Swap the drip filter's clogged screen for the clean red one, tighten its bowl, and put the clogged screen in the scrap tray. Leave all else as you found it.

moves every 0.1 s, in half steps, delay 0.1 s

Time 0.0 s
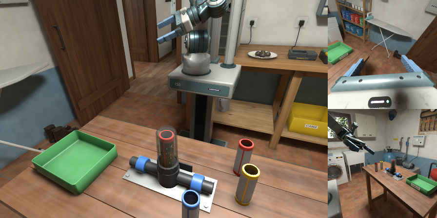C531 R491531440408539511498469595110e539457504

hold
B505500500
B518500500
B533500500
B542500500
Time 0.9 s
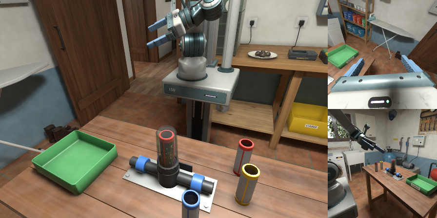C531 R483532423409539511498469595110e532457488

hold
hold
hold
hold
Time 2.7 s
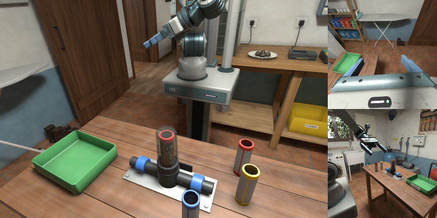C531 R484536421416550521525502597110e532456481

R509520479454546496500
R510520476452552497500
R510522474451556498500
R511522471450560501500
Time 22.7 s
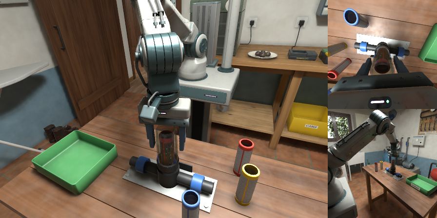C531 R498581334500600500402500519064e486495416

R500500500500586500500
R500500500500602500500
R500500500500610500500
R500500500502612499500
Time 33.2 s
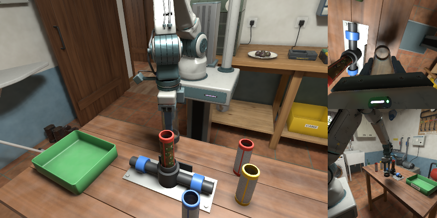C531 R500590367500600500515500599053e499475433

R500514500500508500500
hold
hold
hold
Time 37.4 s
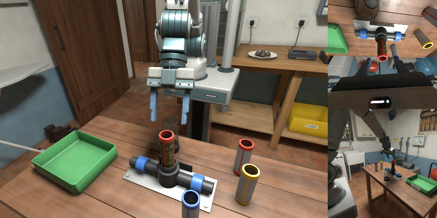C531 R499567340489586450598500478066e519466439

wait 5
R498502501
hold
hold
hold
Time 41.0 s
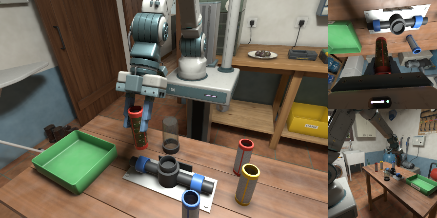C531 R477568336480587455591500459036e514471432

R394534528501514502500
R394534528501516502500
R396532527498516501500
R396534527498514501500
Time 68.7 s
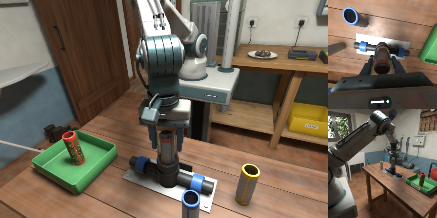C531 R498582334500600500401500516053e486496416

R500500500500516500490
R500500500500544500490
R500500500500574500500
R500500500500594500500
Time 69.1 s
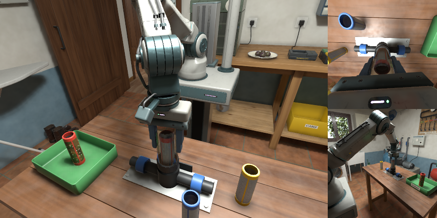C531 R498582334500600500406500535053e487495416

R500500500500606500500
R500500500500612500500
R500500500500612500500
R500500500500612500500
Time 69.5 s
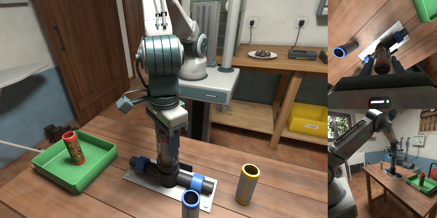C531 R498582334500600500455500589053e492492415

R500500500500612500500
R498500501501612502500
R498500501501610502500
R499500503500612500500
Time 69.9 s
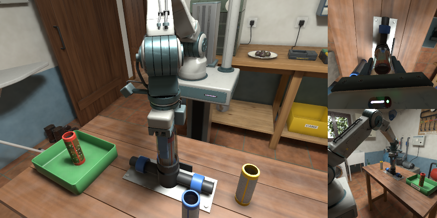C531 R498582334500600500531500595053e499489414

R499500503502612499500
R499500503502612499500
R499500503503612501500
R499500503503612501500
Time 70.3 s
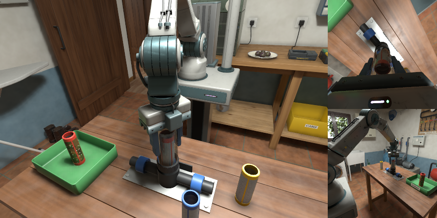C531 R498583334500600499589500545053e505487413

R501500502502610499500
R501500502502610499500
R501500502502612499500
R501500502502612499500
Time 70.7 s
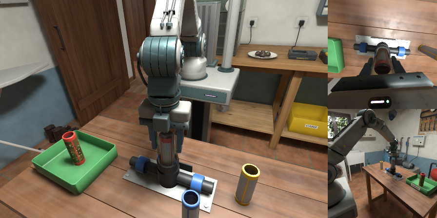C531 R498583334500600500595500469053e512487412

R502500503500612500500
R502500503500612500500
R501500502500612500500
R501500502500612500500
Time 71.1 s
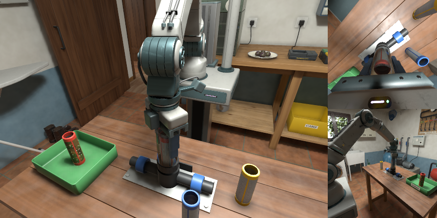C531 R498583334500600500545500410053e518487411

R501500502500612500500
R501500502500610500500
R501500502500610500500e522504494
R501500502500612500500
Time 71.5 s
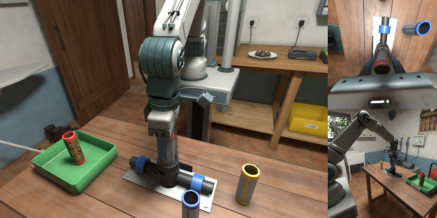C531 R498583334500600500468500405053e524488409

R501500502500612500500
R501500502500612500500
R501500502500612500500
R501500502500612500500
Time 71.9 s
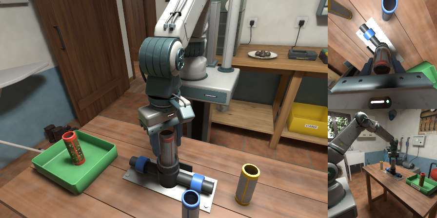C531 R498583334500600500406500465053e531489407

R501500502501602502500
R501500502501586502500
R501500502501558502500
R501500502500528500500
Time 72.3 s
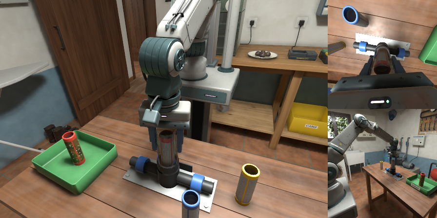C531 R498583334501600500402500521053e535491406

hold
hold
R501500502501500502511
hold
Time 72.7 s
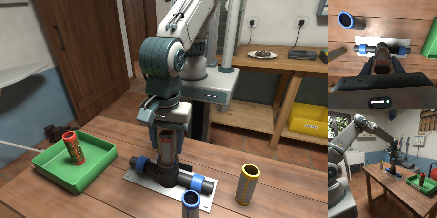C531 R498583334500600500404500528057e536491406

hold
hold
R497500499500494500500
R500500500500470500500
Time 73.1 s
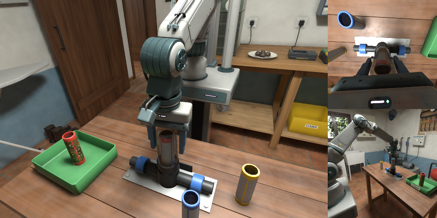C531 R498583334500600501404500528064e536491406

R500500500500442500500
R500500500500414500500
R498500501499398498500
R500498500499392498500
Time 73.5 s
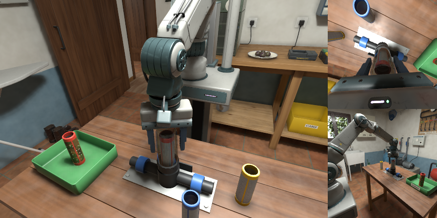C531 R498583334500600500404500473064e532489407

R498498501500390500500
R500500500500390500500
R500500500500390500500
R500500500500390500500
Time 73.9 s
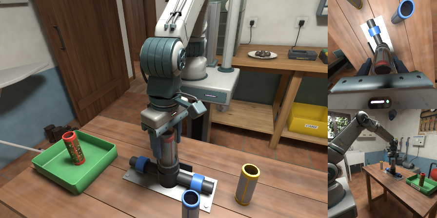C531 R498583334500600500442500419064e527488408

R500500500500388500500
R500500500502388499500
R498500501502390499500
R500500500500390500500
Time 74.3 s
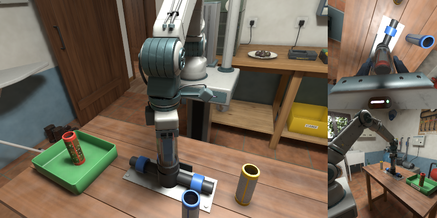C531 R498583334500600500525500403064e519487410

R500500500500390500500
R500498500500388500500
R500500500500388500500
R500500500500390500500
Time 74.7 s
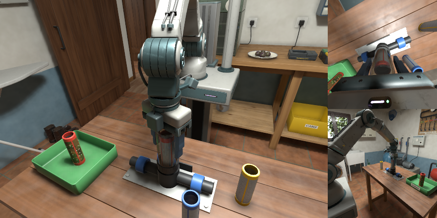C531 R498583334500600500581500441064e515487411

R500500500500390500500
R498500501500390500500
R498500501500390500500
R500500500500390500500
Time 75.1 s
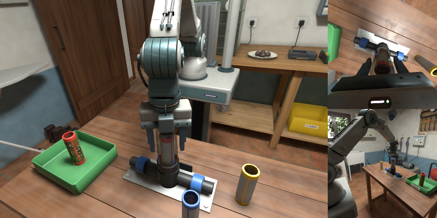C531 R498583334500600500599500515064e509487412

R502500499502388499500
R500500500502388499500
R498500501500390500500
R500498500499390498500
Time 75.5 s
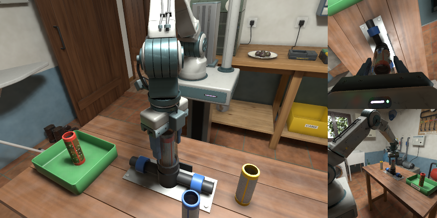C531 R498583334500600501559500580064e503489413

R500500500499390498500
R500500500500390500500
R500500500500390500500
R500498500500388500500
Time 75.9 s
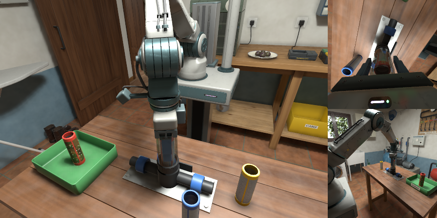C531 R498583334500600500476500597064e495491415

R500500500499388498500
R498500501499390498500
R500500500497392499500
R500500500498406501500
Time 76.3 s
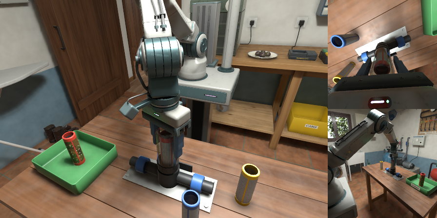C531 R498583334500600500415500553064e489494416

R500500500500426500500
R501500502500458500500
R500502500500484500500
hold
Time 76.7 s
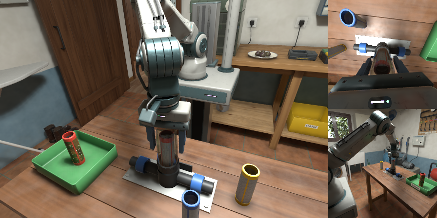C531 R498583334500600500402500520064e486496416

R502500499500500500460
R500498500500500500460
R500498500500500500490
R500498500500500500490
R500498500500506500490
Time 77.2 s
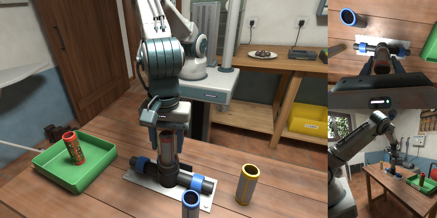C531 R498583334500600500402500520053e486496416

R500498500500530500500
R500500500500558500500e509494500
R500500500500586500500
R500500500500606500500
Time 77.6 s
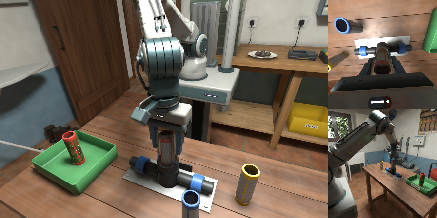C531 R498583334500600500415500553053e488495416

R500500500500616500500
R500500500500618500500
R500500500500618500500
R498500501500618500500
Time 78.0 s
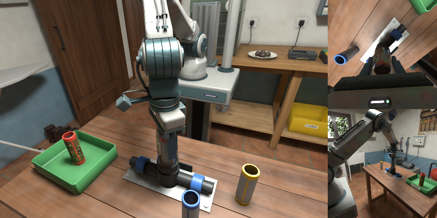C531 R498583334500600500471500596053e493492415

R498500501500616500500
R498500501501616502500
R499500503503618501500
R499500503502618499500
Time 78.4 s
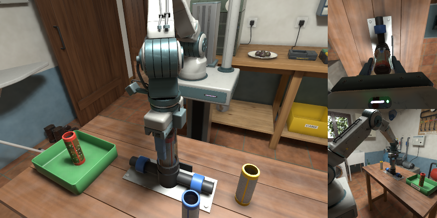C531 R498584334500600500551500586053e500489414

R499500503502618499500
R499500503502616499500
R499500503502616499500
R499500503502618499500
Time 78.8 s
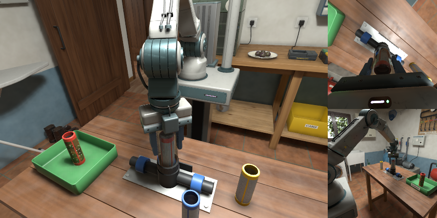C531 R498584334500600499599500511053e509487412

R502500503502618499500
R502500503502618499500
R502500503502616499500
R502500503502616499500
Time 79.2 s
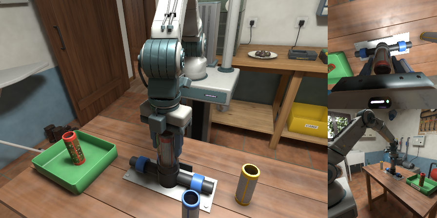C531 R498584334499600499582500442053e514487411

R502500503502618499500
R502500503499618498500
R502500503500618500500
R501500502500616500500
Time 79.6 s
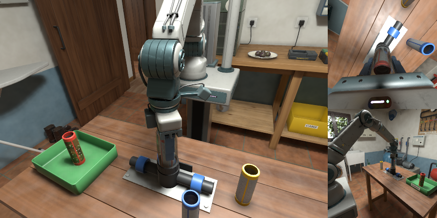C531 R498584334500600500502500400053e522487409

R501500502500616500500
R501500502500616500500
R501500502500618500500
R501500502500616500500
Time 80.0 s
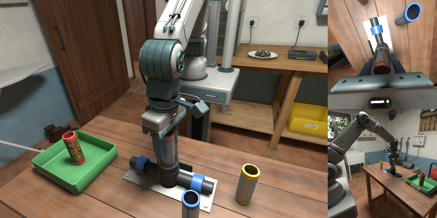C531 R498584334500600500436500423053e527489408

R501500502500604500500
R501500502500592500500
R501500502500576500500
R501500502500562500500
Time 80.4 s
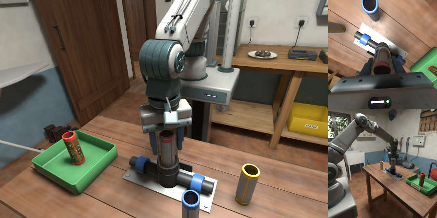C531 R498584334500600500401500483053e533490406

R501500502501550502500
R501500502501542502500
R501500502500532500500
R501500502500526500500
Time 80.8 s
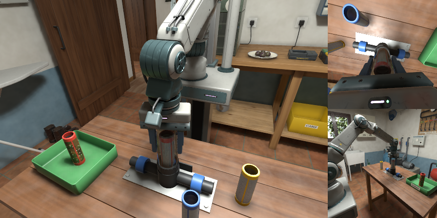C531 R498584334500600500401500515053e536491405

R500500504
hold
hold
R501500506503502501528
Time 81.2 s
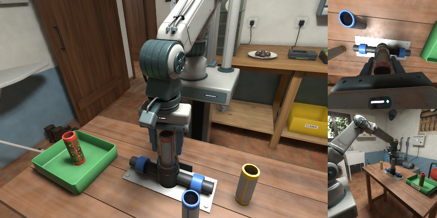C531 R498584334500600499403500523052e536492405

hold
hold
hold
R499488498500500500503
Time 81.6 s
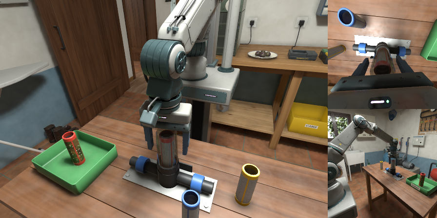C531 R498584335500600500403500524080e537492405

R500468500
R500442500498500501505
R501418502
R502406508496496500500
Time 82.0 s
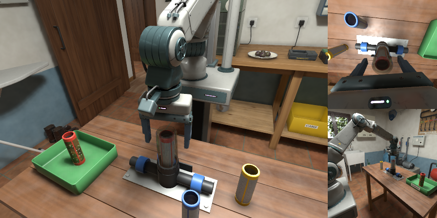C531 R498574334500600500403500524088e537488408

R503408521489488501500
R505422534482482505500
R509438541479478507500
R510454542479476507503
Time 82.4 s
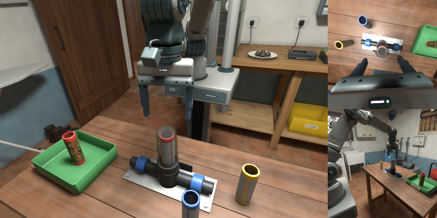C531 R499559339498600491401499515088e538479418

R507466537482478508500
R505474529485484506500
R505482520490490506500
R504488511495494503500
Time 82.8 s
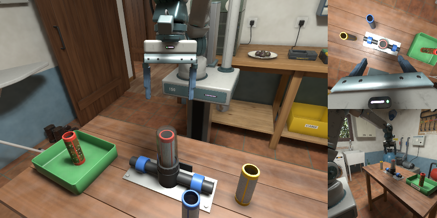C531 R501552347495597477400495501091e538467436

hold
hold
R499502498500500500500
R498500501
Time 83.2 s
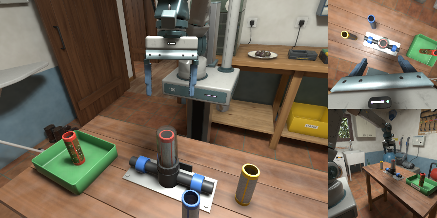C531 R501552347494597476400494500091e538467437

hold
hold
hold
hold
